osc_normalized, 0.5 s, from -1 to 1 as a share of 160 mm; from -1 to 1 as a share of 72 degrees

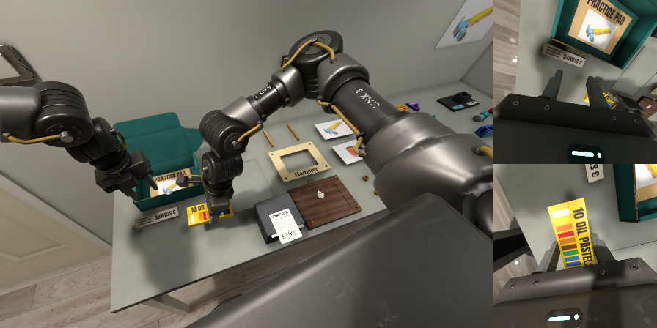R 420 -64 92, 5 24 -97, 99 -17 1, 58. L 519 86 162, 0 -11 -99, 6 -99 11, 46. Base. Head -26 52. Camera 118 -33 669, 56 -27 -78, -44 -90 0

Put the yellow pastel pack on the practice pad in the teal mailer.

[0.583, 0.104, 0.147, 0.037, 0.056, -0.030, 0.03, -0.096, 0.164, -0.038, -0.053, -0.105, -0.619, 0.17, 0.000, 0.000, 0.000, 0.000, 0.000]
